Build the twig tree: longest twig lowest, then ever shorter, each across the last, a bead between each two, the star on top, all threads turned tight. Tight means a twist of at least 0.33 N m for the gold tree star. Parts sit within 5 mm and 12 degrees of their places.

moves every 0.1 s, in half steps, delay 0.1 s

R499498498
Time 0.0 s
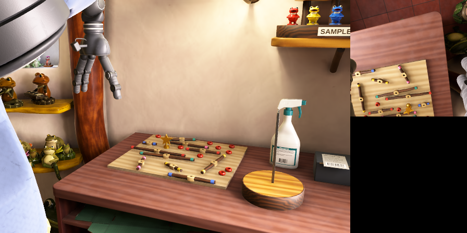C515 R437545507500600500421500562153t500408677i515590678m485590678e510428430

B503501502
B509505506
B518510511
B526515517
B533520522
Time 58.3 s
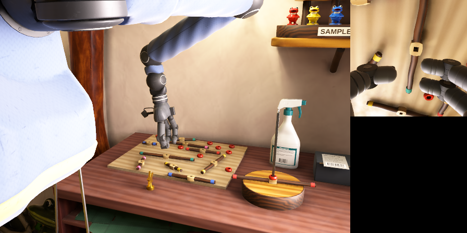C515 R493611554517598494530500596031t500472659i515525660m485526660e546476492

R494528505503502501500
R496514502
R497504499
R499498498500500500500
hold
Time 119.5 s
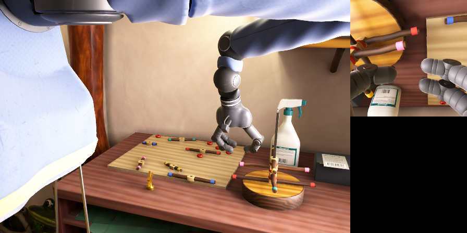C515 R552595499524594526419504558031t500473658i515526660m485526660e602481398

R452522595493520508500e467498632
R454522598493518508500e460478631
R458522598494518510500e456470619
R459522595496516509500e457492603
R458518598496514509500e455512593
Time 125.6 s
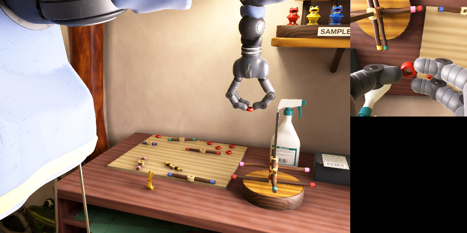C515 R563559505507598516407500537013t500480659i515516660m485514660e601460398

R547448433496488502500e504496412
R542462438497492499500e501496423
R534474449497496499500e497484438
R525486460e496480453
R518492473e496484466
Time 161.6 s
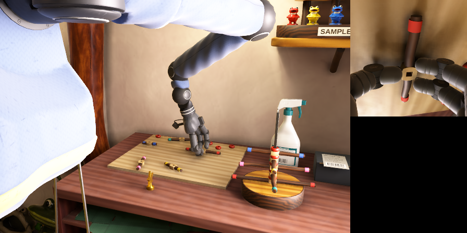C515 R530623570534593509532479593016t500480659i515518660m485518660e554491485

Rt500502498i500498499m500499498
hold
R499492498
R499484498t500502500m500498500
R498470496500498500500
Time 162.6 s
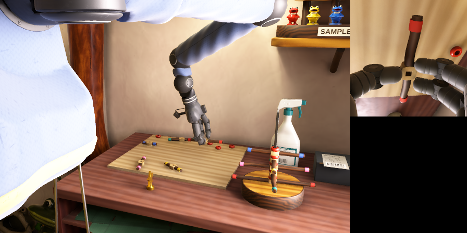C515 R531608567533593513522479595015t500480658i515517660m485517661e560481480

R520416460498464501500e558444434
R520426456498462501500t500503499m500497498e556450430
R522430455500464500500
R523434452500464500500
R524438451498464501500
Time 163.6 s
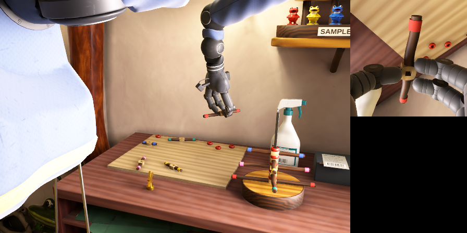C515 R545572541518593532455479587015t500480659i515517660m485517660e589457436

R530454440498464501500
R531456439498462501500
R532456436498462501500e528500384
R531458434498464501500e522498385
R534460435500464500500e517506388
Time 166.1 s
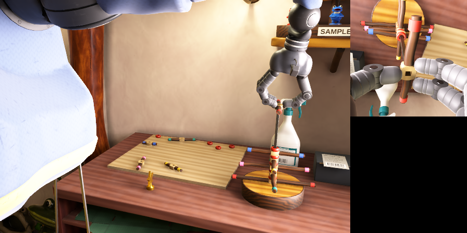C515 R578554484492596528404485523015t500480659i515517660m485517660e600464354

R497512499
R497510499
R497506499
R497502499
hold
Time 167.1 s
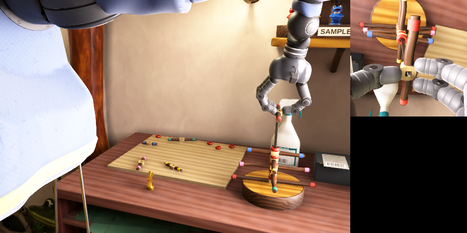C515 R578559484492596528404485523015t500480659i515517660m485517660e601466354

R496546497e501508502
R496562497502500499500m500497498e502516495
R496570497505500497500e501524488
R495558496512500496500m500496498e497528472
R495542496518502495500t500503500
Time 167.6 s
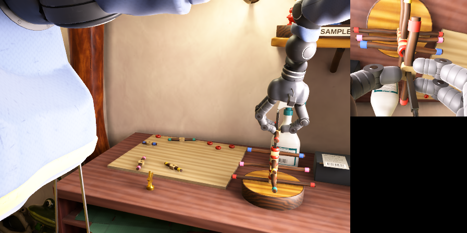C515 R578575484493595530404486523014t500480659i515515659m485517660e601468355

R495532496521502496500t500503499i500499500
R495526496518502495500
R496520497512500496500t500503498m500497499
R496514500508500498500i500498500
R496508500t500503499i500498499
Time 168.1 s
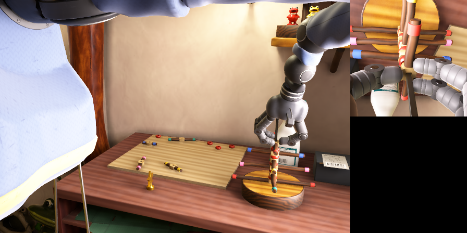C515 R578583484497590543403486522012t500481658i515515660m485515659e599475345

hold
hold
R496498500t500502500i500499500m500499500
R496496500t500500499i500500501m500499500
Rt500498500i500502500m500502500
Rt500497500i500503500m500503500
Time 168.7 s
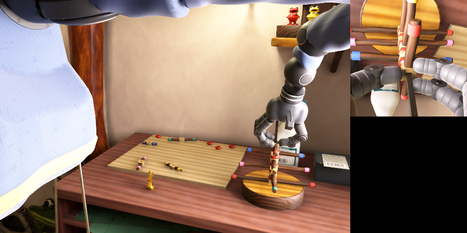C515 R578583484497590544403486522012t500481658i515515660m485515660e599475344

Rt500496500i500505500m500505500
R496494497t500493500i500509500m500509500
R494492492500502500500i500508500m500508500
R490488485502504499500
R482480478502510499500
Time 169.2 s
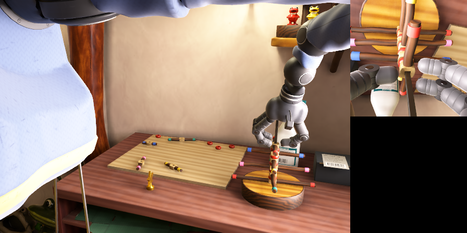C515 R577583483497590544404486522027t500474658i515523660m485523660e599476343

R473472473500516500500
R460472483496520500500
R451476501494526501500
R446486526492532502500
R444496544491534505500e523462619
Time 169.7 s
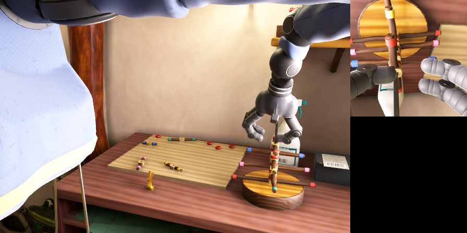C515 R569577479504590543409486538031t500472658i515525660m485525660e599475343

R446504557492534506500e518458637
R454508564492534506500
R458514571492534506500
R463516577494534505500
R468520586494534505500
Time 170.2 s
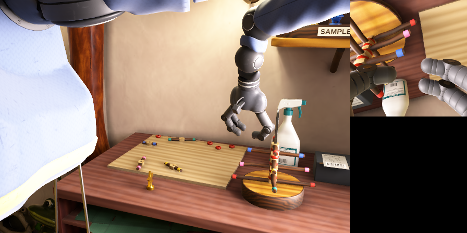C515 R557580495511594533427485567031t500472658i515525660m485525660e603465381

R471524592494536505500e479490646
R473528595495536507500e473496635
R476528598496536506500e467506627
R479530599496536506500e464514618
R482530601497536508500e460522610
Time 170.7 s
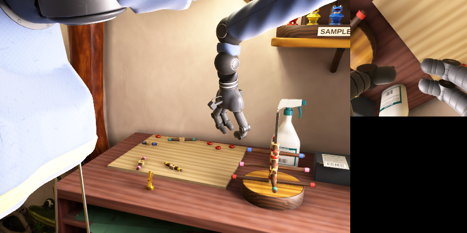C515 R550588521515596523455486588031t500472658i515525660m485525660e596463422

R488532603499536507500e458528602
R490532602499536507500
R493534600499536507500
R495534599501536506500
R498536598501536506500e449540580
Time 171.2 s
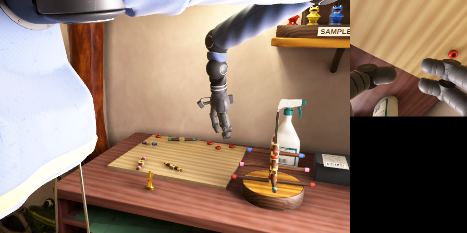C515 R547597549513598514490487599031t500472658i515525660m485525660e583470451

R500536597501536506500e446542579
R503538589503536505500e447548572
R504540579502534504500
R503544559502528504500
R501540542501522502500
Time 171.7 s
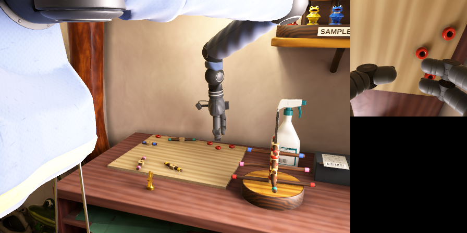C515 R547609575511599509525489596031t500472658i515525660m485525660e568481472

R502534521500516500500
R500524509502510499500
R501512502
R499502498
R496498497500500500500
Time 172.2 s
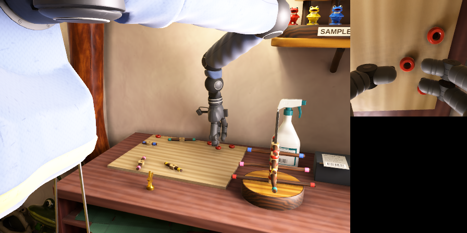C515 R548618581511599507538489592031t500472658i515525660m485525660e562489478

hold
hold
R499502498
R501508497
R501514497
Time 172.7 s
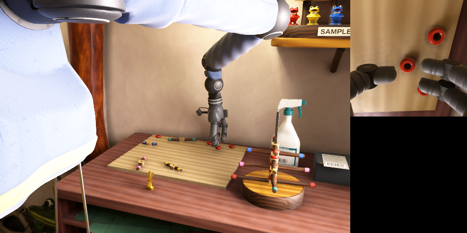C515 R548618581510599507538489592031t500472658i515525660m485525660e562490478

R499518498
R497516499
R497508499
R497502499
Re494504505
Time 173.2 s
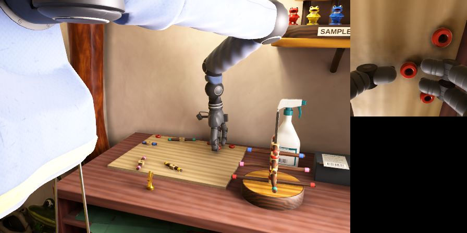C515 R548623581510599507538490592031t500472658i515525660m485525660e561493478

hold
hold
Rt500503500i500499500m500499500
Rt500507500i500495500m500496500
hold
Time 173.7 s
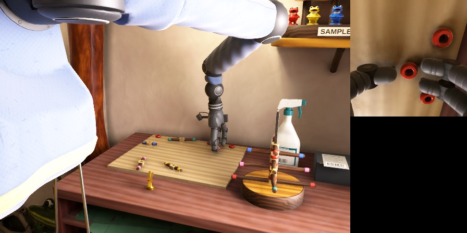C515 R548623581510599507538489592029t500474658i515525660m485525660e561493478

Ri500495500m500496500
Ri500495500m500496500
Rt500502500i500495500m500496500
Ri500495500m500496500
Rt500503500i500495500m500496500
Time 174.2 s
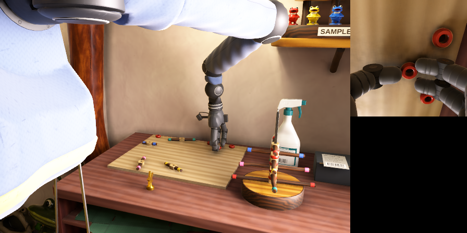C515 R548623581510599507538489592016t500480658i515517660m485519660e561493478

Rt500503500i500495500m500496500
Rt500499500i500501500m500496500
Rt500500499i500499498m500499499
Rt500501499i500499498m500500499
Rt500503499i500498499m500500499
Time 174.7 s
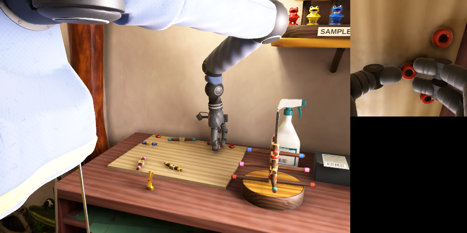C515 R548623581510599507538489592014t500480658i515515660m485516660e561492478

R499492498500498500500i500498500m500499500
R498482496500496500500t500502500
R500470491500492500500
R501460484500486500500i500497499m500498499
R501452472499480498500e521462480
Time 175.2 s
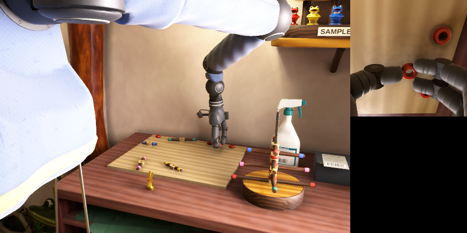C515 R548619580510599508533489594013t500481659i515516661m485517660e563490477

R502446461499476498500
R507442452500470500500
R510442441500466500500
R514440436500464500500
R514440432500464500500
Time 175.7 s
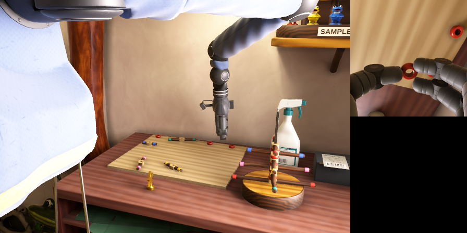C515 R551605567509599511506488599013t500481659i515515661m485516660e574478465

R515442429500464500500e545456430
R518442426500464500500e544456423
R521440422500464500500e543462417
R524440420500464500500e542466411
R526442419500464500500e538468408
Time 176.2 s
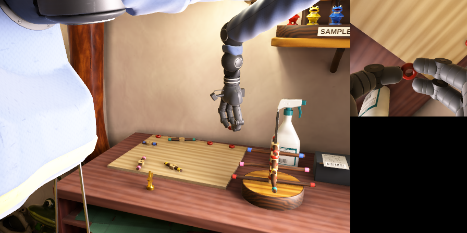C515 R556589547506599515472487595013t500481659i515515661m485516660e587465443

R526442419498464501500
R528440418498462501500
R529438420498462501500
R529438422498464501500
R528438423498464501500e517480410
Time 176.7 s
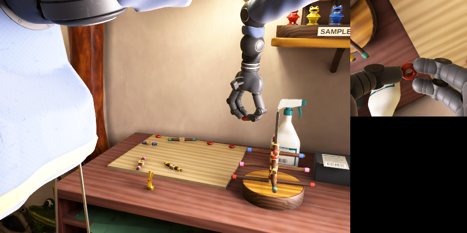C515 R564573525500599517440486579013t500481659i515515661m485516660e597457415

R526438428496464502500e512476418
R524438434496464500500
R523440434496464500500
R523442436496464500500
R522448437495464498500
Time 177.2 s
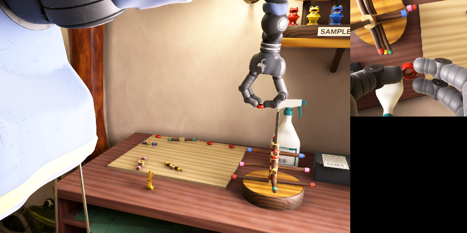C515 R571557505494599515417487554013t500481659i515515661m485516660e600451391

R522454437495468498500
R521466440496474500500e499496451
R519478445496478500500
R515488459497484499500
R508494471499492498500
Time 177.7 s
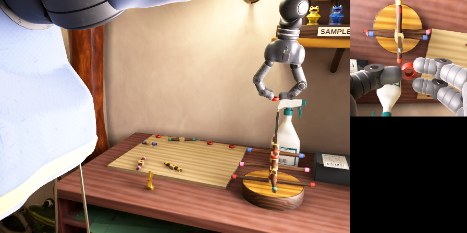C515 R577549489492599510405489531013t500481659i515515661m485516660e600450375

R503498485
R500498496497500499500
hold
R496496500
hold
